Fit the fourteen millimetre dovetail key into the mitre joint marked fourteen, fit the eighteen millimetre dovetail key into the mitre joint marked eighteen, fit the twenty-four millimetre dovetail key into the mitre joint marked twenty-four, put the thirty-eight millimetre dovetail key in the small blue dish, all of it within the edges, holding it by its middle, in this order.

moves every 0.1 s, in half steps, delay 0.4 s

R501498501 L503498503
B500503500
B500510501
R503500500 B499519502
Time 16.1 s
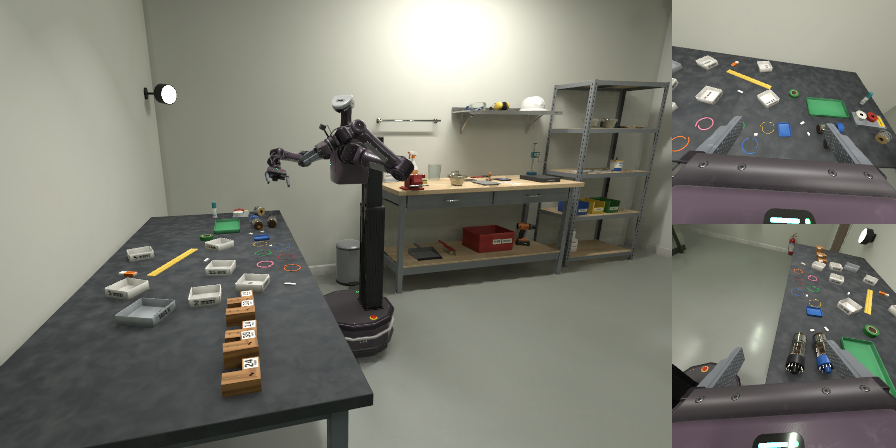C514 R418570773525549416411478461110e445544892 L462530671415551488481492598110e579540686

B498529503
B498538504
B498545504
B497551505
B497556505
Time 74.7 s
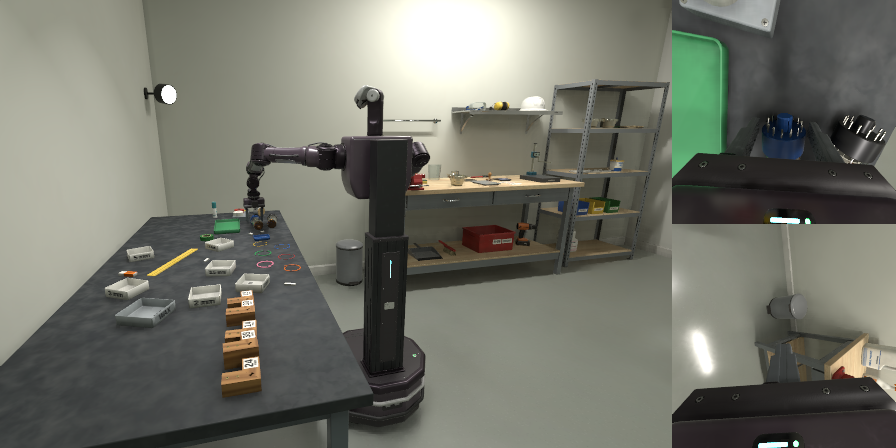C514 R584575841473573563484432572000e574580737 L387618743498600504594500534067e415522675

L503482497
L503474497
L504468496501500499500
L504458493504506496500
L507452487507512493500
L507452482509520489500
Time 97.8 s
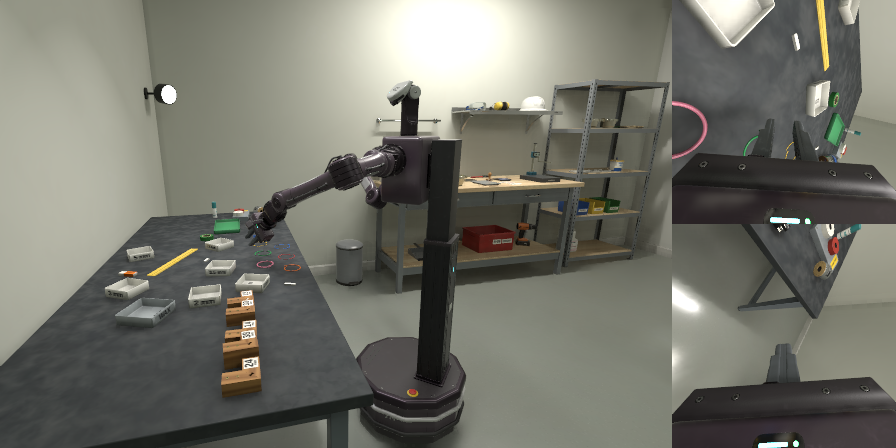C514 R484575789436573525438432539000e552580709 L410604609441566546459426553024e505526532

L486500579482526521500e446500551
L487502581482524521500
L487500581482524524500
Re503498506 L487500581482524524500e456512558
L487502581482522521500
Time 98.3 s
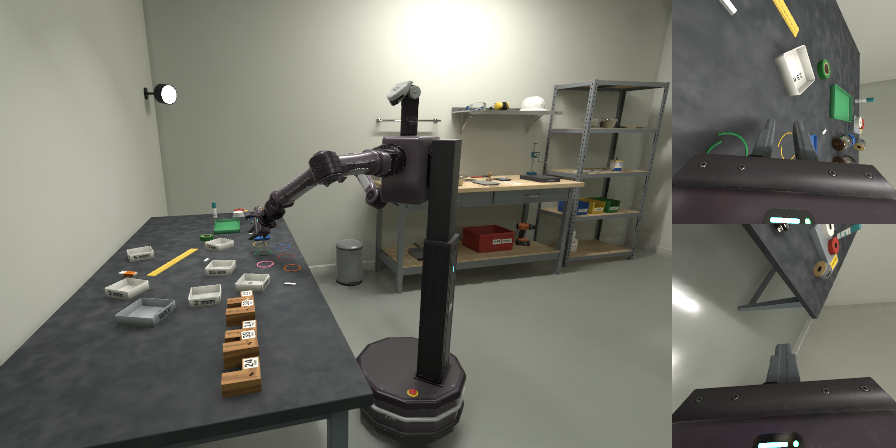C514 R484575789436573525438432539000e552580709 L406605631440562550488432572024e490524545

L488506579482522521500
L487504581482522524500
L487504581480522523500
L487504581480522523500
L487506578482522524500
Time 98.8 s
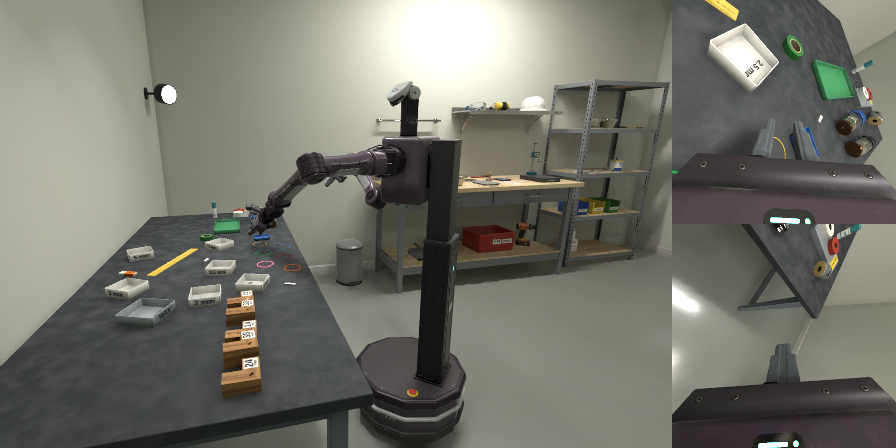C514 R484575789436573525438432539000e552580709 L401606654438558553519446582024e479526561

L487508578480522525500
L487510578479522524500
L488512576480522523500
L490514566482520524500e497524574
L493514552482520524500e500528562
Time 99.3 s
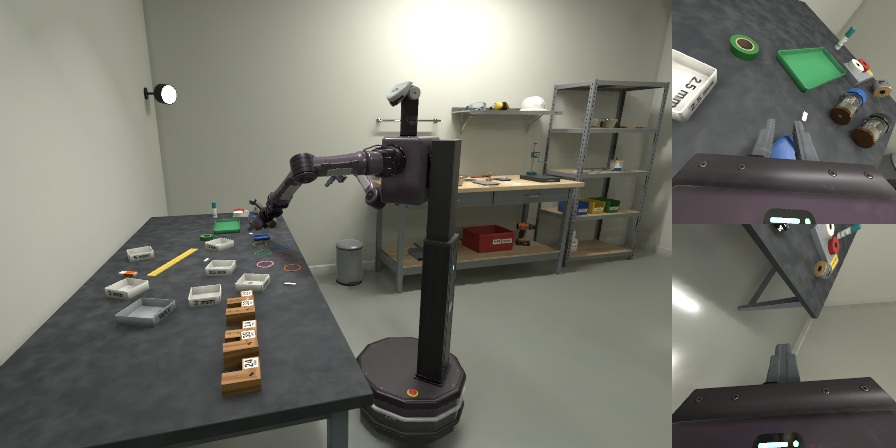C514 R484575789436573525438432539000e552580709 L397609676437555555547470583024e471528581

L497516534486516520500
L497514520489510514500
L500508508494506508500
hold
hold
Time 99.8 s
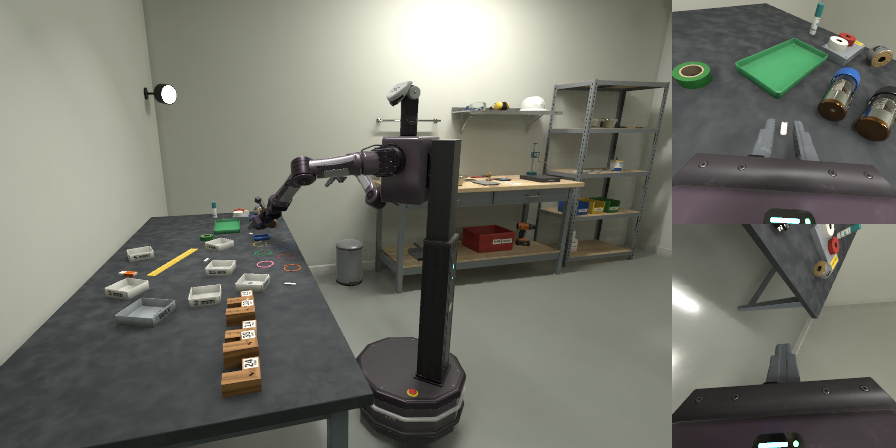C514 R485575789436573525438432539000e552580709 L394613693437551558566496575024e470533598

hold
hold
L501498499
L501498496
L501498496
hold
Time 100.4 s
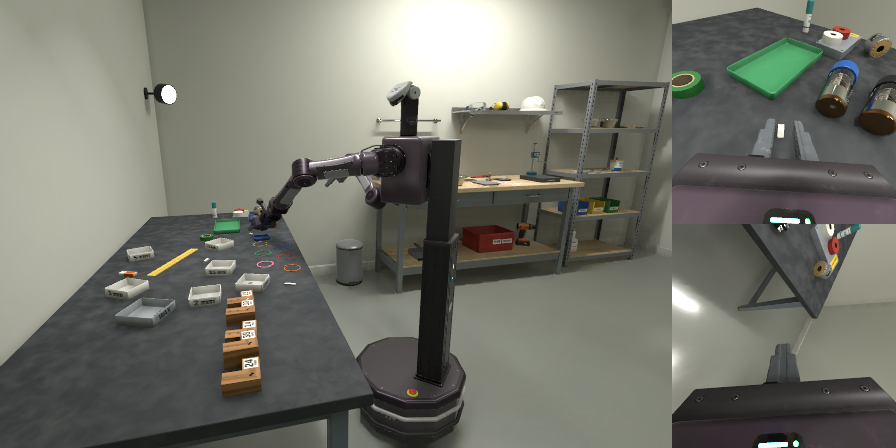C514 R484575789436573525438432539000e552580709 L393614694436550558568500574024e470534600

L501498499
hold
L503500500500500500495
L497506503
L494516506
L493522507
L494522506
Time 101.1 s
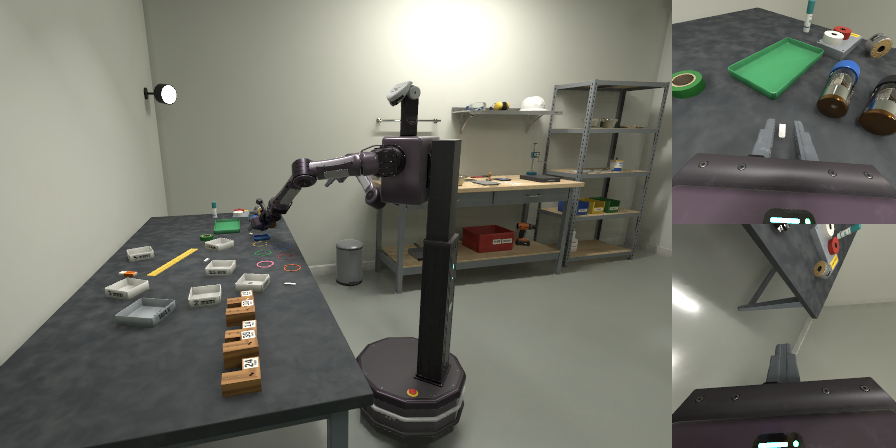C514 R484575789436573525438432539000e552580709 L393615693436550559568500574024e471534600

L499514501
L501506499
L503502497
L504500499
hold
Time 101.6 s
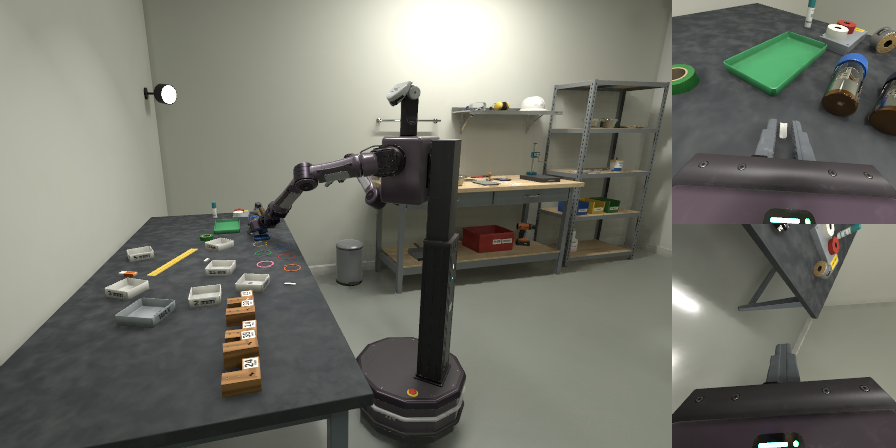C514 R484575789436573525438432539000e552580709 L391620695436550559568500574019e472539604

L504498499500500500481
hold
hold
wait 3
L501498499
hold
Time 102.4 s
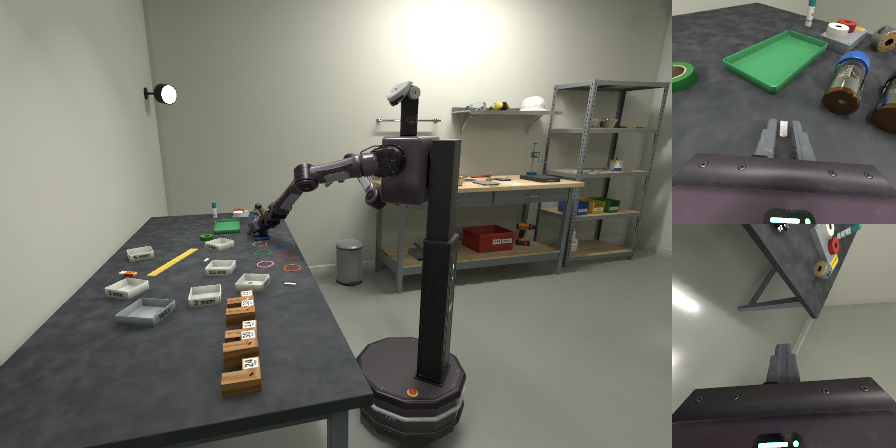C514 R484575789436573525438432539000e552580709 L391621695436550558567500574011e472539604

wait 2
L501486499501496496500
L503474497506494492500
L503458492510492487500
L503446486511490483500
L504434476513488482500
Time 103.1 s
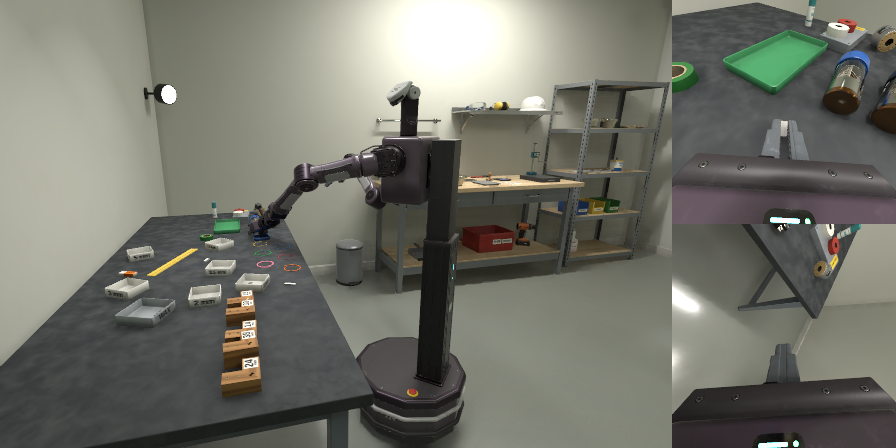C514 R484575789436573525438432539000e552580709 L391620695436551558567499574009e472539604

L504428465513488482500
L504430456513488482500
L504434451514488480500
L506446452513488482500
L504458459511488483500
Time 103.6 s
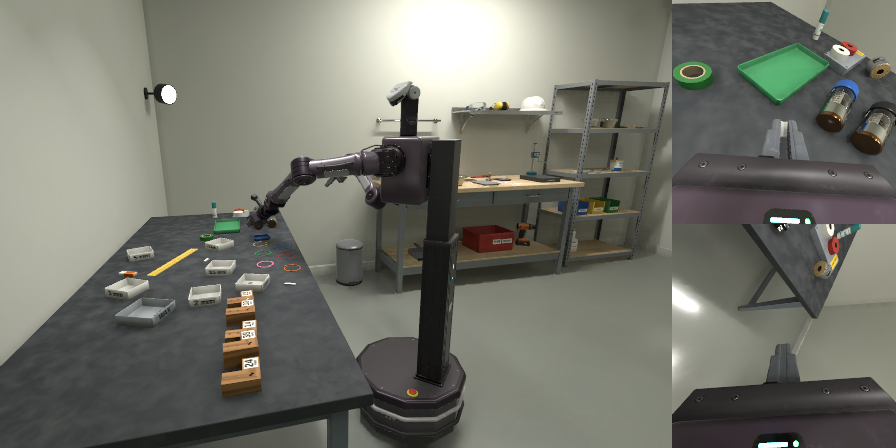C514 R484575789436573525438432539000e552580709 L392605690438554557557481580009e470530592

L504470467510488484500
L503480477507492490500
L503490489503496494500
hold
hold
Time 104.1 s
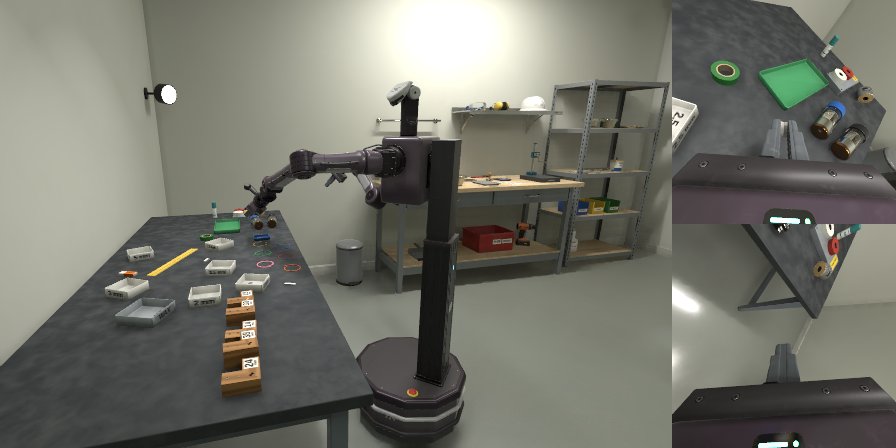C514 R484575789436573525438432539000e552580709 L392592678441557557543463582009e472524578

L503498500
hold
B498505504
B495513511
L503498494 B492523519
B489531526
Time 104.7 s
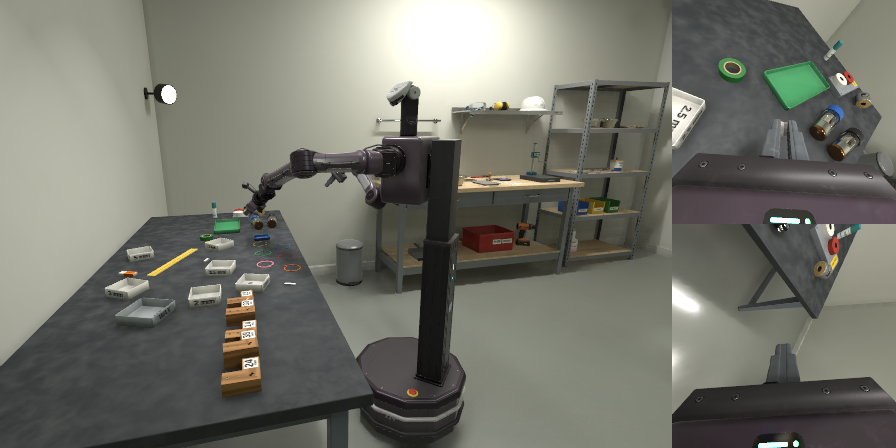C514 R484575789436573525438432539000e552580709 L392591677442558557541461582009e472524577

B485539533
B482546539
B480552544
B479555547
B477558550
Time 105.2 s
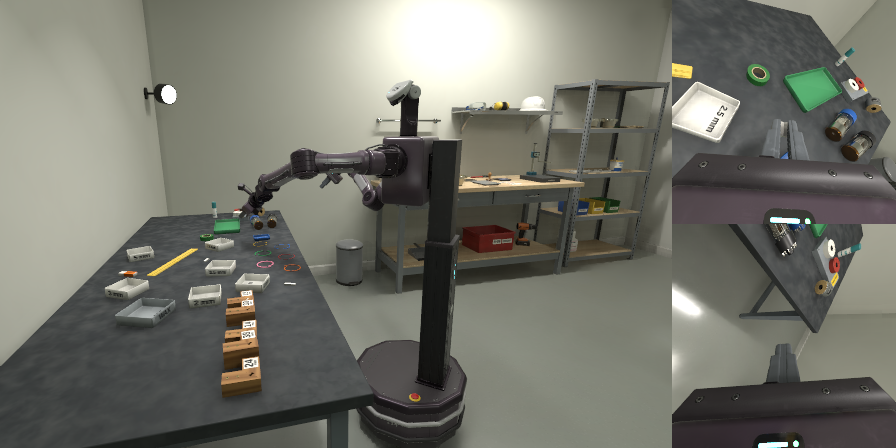C514 R473575770434573520435432535000e544580691 L388591652438558552535461585009e476524553

B476560551
B476560551
B476559551
B477556549
B480552544
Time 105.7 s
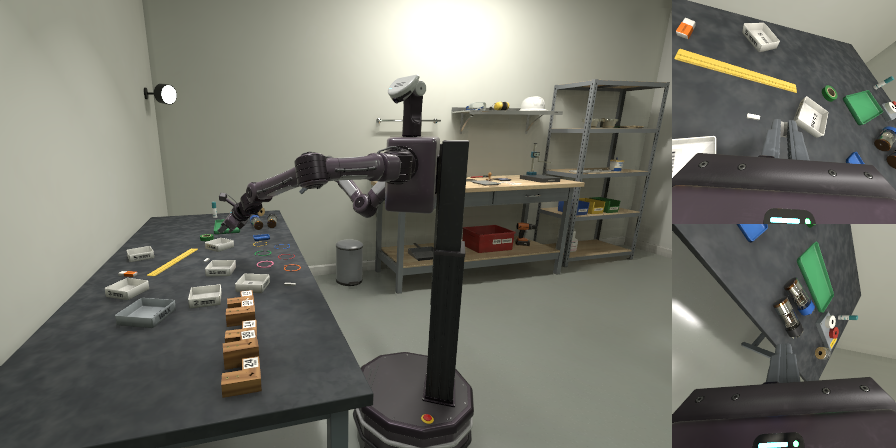C514 R448575716432573508430432523000e532580650 L386591585430558541520461590009e489524501

B482547539
B484540534
B488532528
B491525521
B494516514
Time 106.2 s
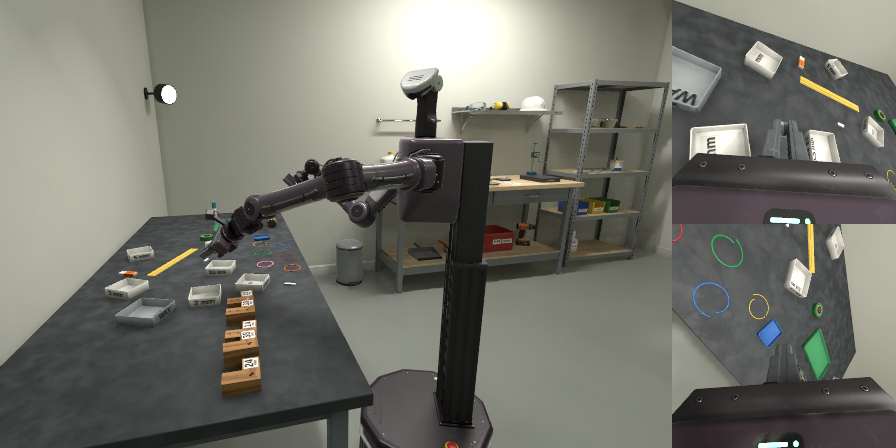C514 R433575655431573496427432509000e527580608 L396591515423558528503460592009e512524454

B498507506
hold
hold
hold
hold
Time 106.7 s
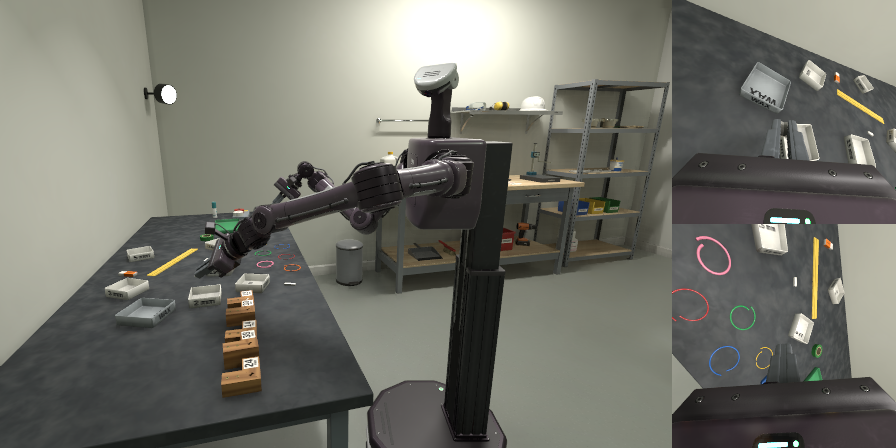C514 R430575627432573490427432503000e527580591 L405591484421558521495460592009e523524437

hold
hold
hold
hold
hold
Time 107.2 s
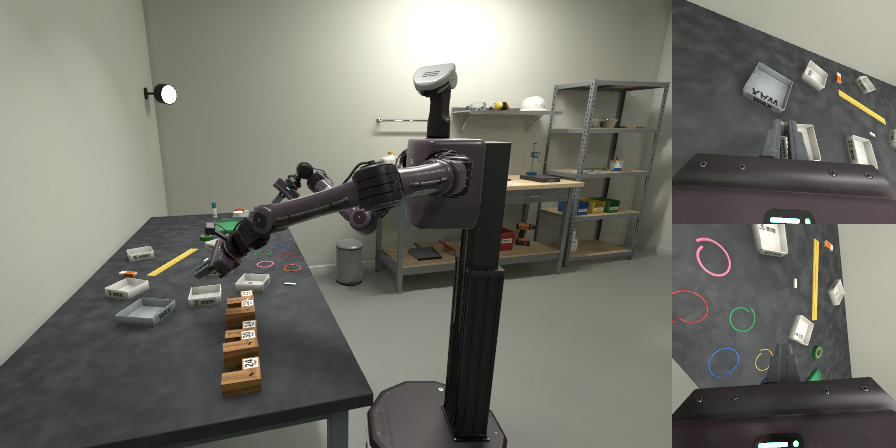C514 R430575628432573490427432503000e527580591 L404591485421558521495461592009e523524437

L507498496506496497500
L513498487513490493500
L518500479520486489500
L523500475524482485500
L528502466526478483500
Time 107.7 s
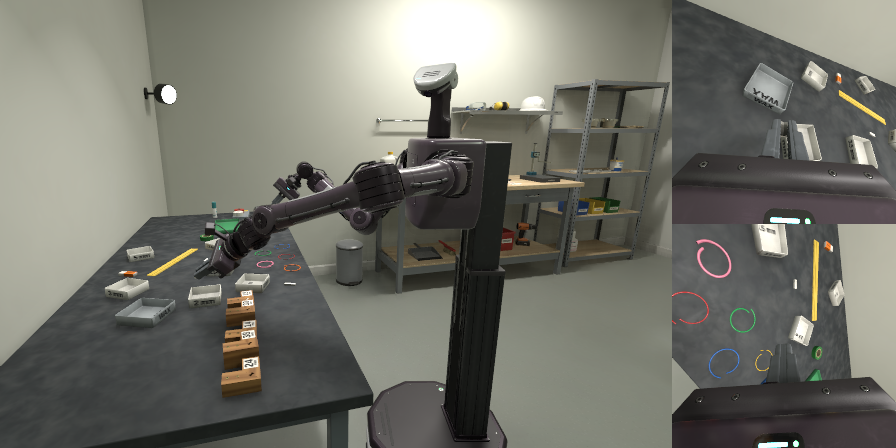C514 R430575628432573490427432503000e527580591 L404591485421558521495460592009e523524436

L531500461526478483500
L534502458526478483500
L533502459526478483500
L533504459526476483500
L533502459524476485500
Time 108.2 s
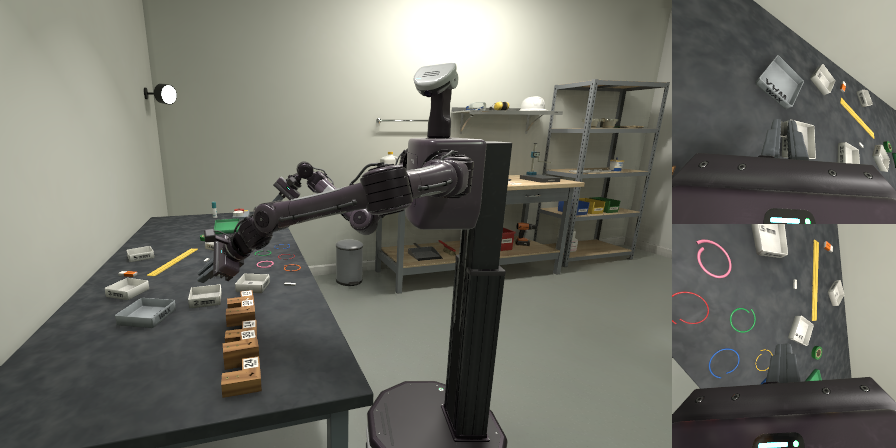C514 R430575628432573490427432503000e527580591 L410592477426564521474444579009e529525431

L534502458524476485500
L534504458523476483500
L533504459523476483500
L533504459523474483500
L533504459521474485500
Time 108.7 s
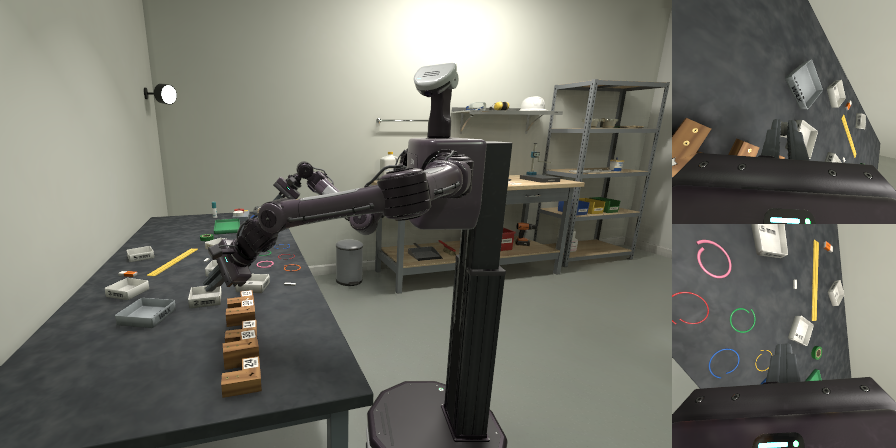C514 R430575628432573490427432503000e527580591 L418593465432570521449434555009e537525425

L533504459520474483500
L533504459520474483500
L533504459521474485500
L533504459520472483500
L534504461520472483500e509494494
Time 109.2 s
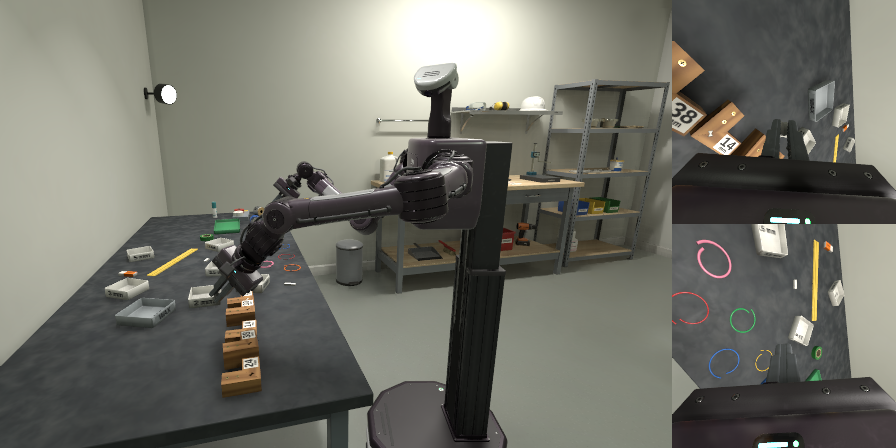C514 R430575627432573490427432503000e527580591 L427594453438576521429435526009e543526422

L534504461518472485500
L533506459518472485500
L533508459517472483500
L533508459517472483500
L533508459517470483500
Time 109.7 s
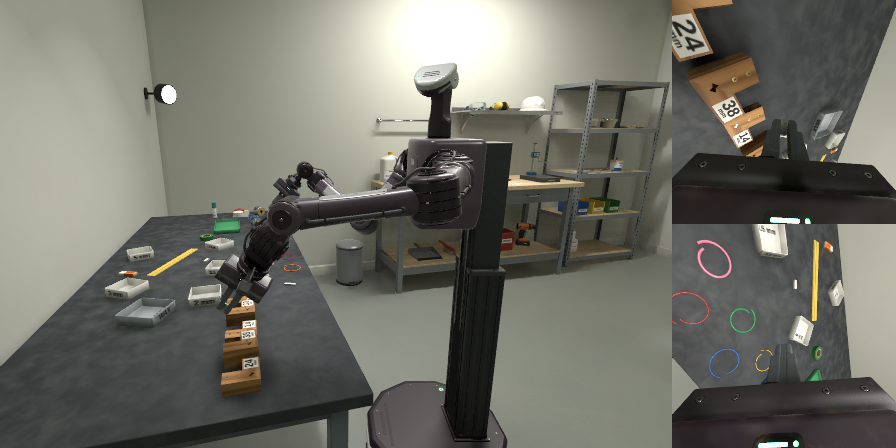C514 R430575627432573490427432503000e527580591 L436596441445581521417445493009e549525419

L533508462517470483500
L533508462514470483500
L533508459514470483500
L533510459514470483500
L531512461514470483500
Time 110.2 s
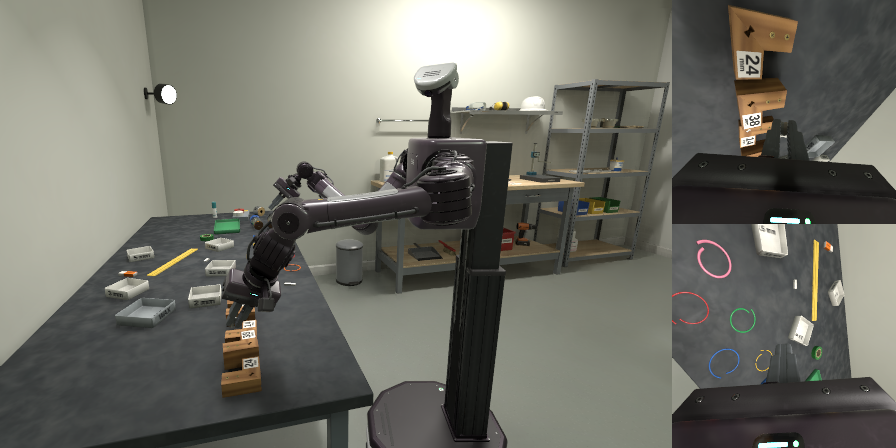C514 R430575627432573490427432503000e527580591 L444599429452586521416463461009e552525418

L533516462513468484500
L531518463513468484500
L524518470513468484500
L518518479510470484500
L514518489507476487500
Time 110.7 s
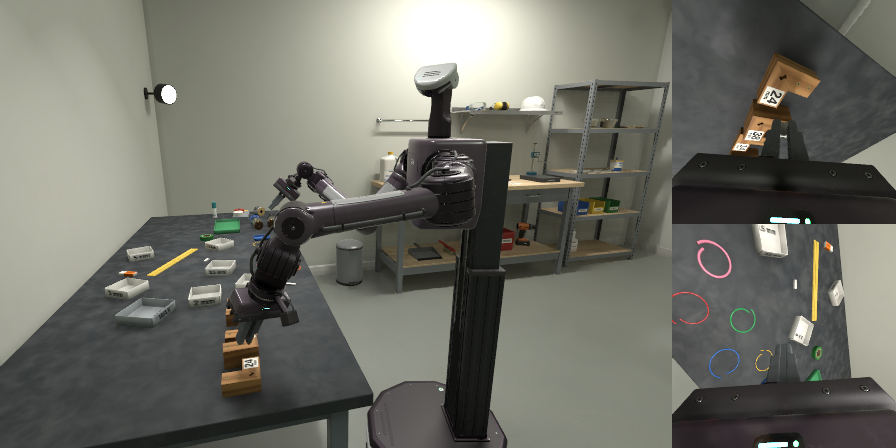C514 R430575627432573490427432503000e527580591 L452602418461590520427483434009e553526418

L509514494506482492500
L504506499503490494500
hold
L503498503
hold
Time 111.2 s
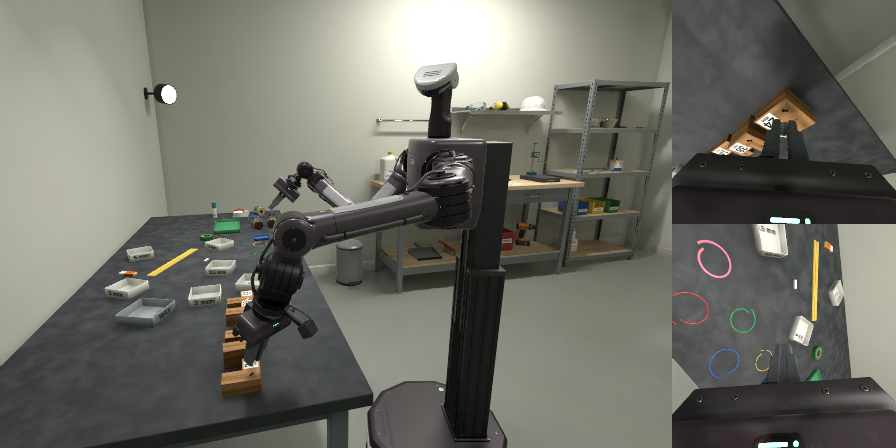C514 R430575628432573490427432503000e527580591 L457608411468592520446499416009e550527419

hold
hold
L503498503
L504498504
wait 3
L501504501
L500508500
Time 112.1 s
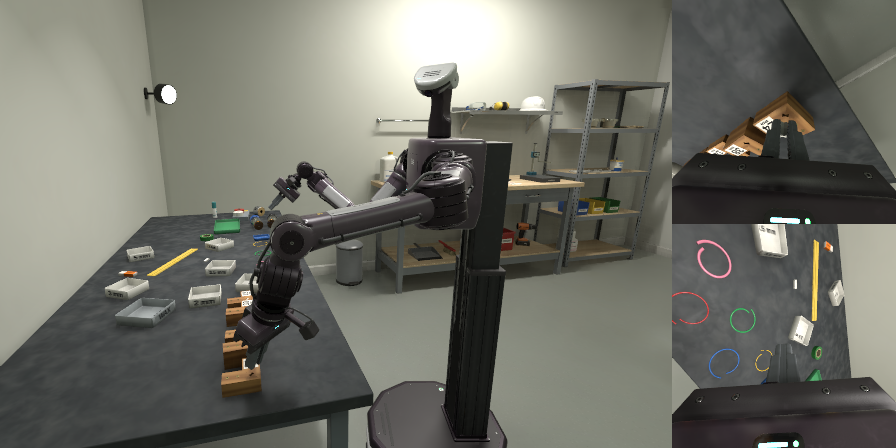C514 R430575627432573490427432503000e527580591 L458609411469593520448501414009e550527419

L500510500
L501510501
L501508501500498503500
hold
L504502501500500500500
L503502503
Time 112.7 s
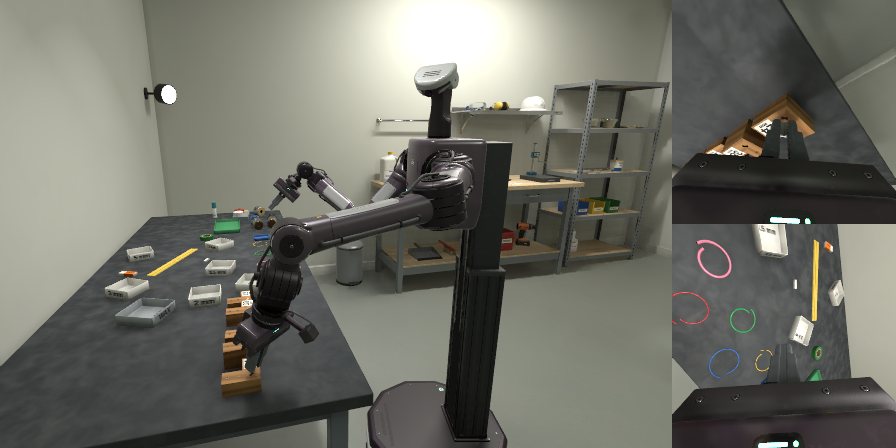C514 R430575627432573490427432503000e527580591 L457611410469593520448501414009e549528419

L503504503
L500506503
L500510503
L500508503
hold
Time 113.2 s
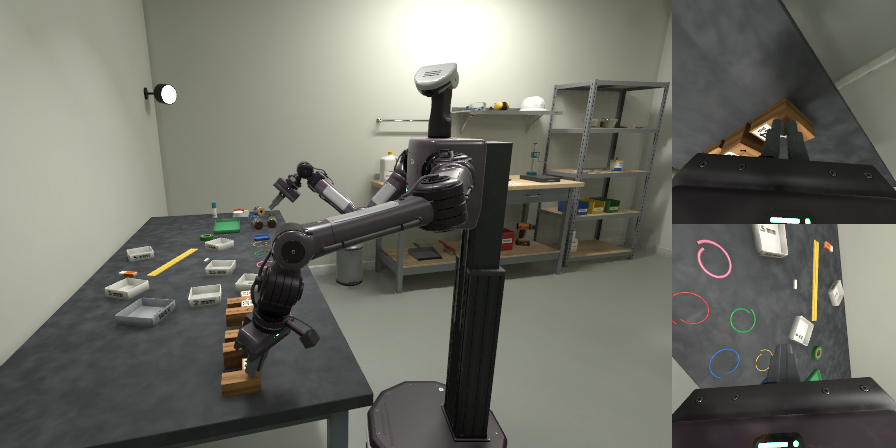C514 R430575627432573490427432503000e527580591 L457613410468593520449501414009e549529419

hold
hold
L503500503
L503498503501500501510
L503498503501500501507
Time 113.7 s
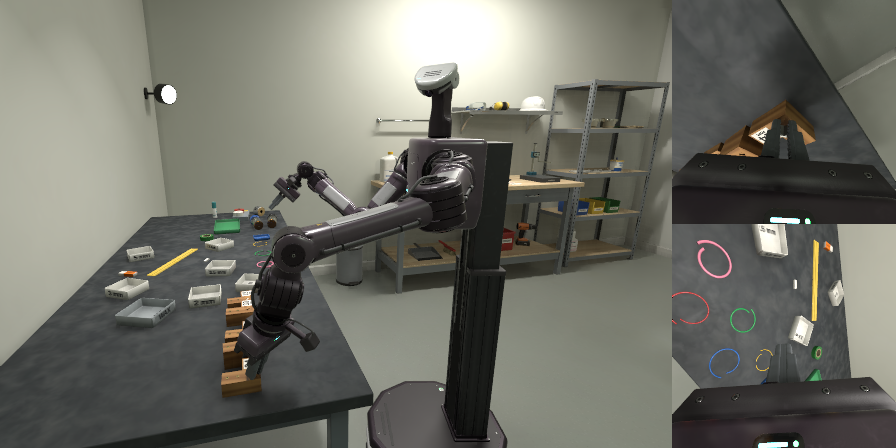C514 R430575628432573490427432503000e527580591 L457614410468593520449501414009e549529420

hold
hold
L501496501
L501494501
L501488504
L500482506499500501500
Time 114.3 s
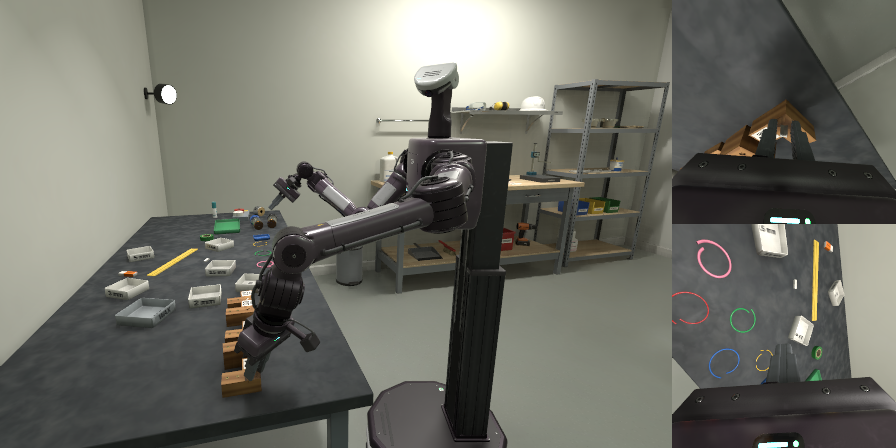C514 R430575628432573490427432503000e527580591 L457614410468592520449501414019e549529419

L497478506
L494478506e487490504
L491482508
L491490508
L493496507500498500500
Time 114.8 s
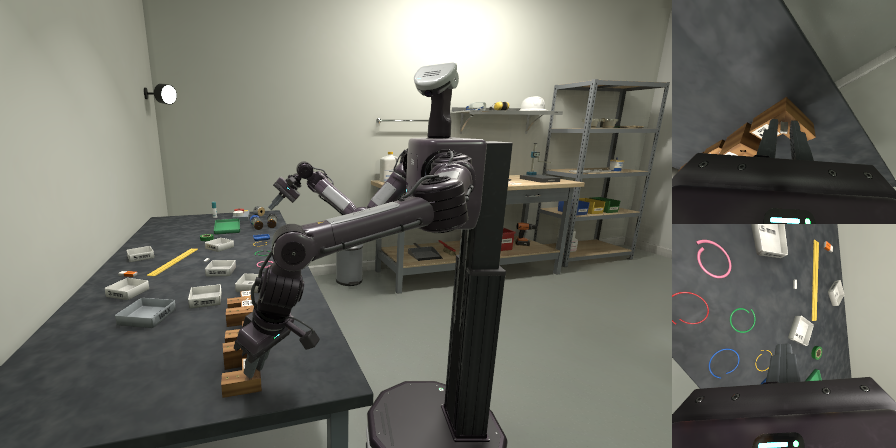C514 R430575628432573490427432503000e527580591 L457612411467592520449500414016e550528419

hold
hold
L503498503500500500484
L503498503
hold
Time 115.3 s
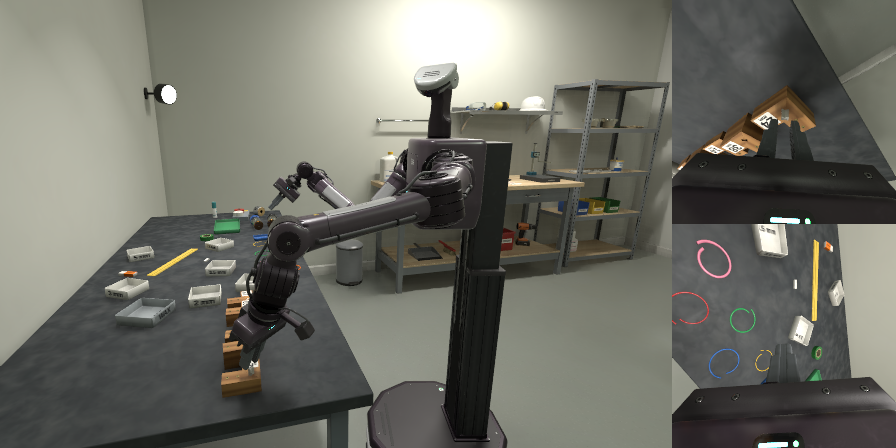C514 R430575628432573490427432503000e527580591 L454609412467592520450500414016e548527420

hold
hold
hold
hold
L503502503
L501506501
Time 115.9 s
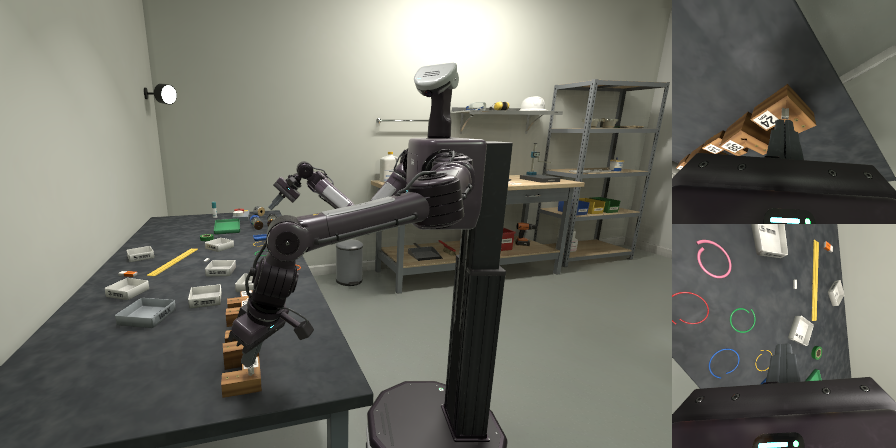C514 R430575627432573490427432503000e527580591 L454609412467592520450500414000e548527420

L501508501
L503510503
L503516503
L503518503
L503518503
L503520503
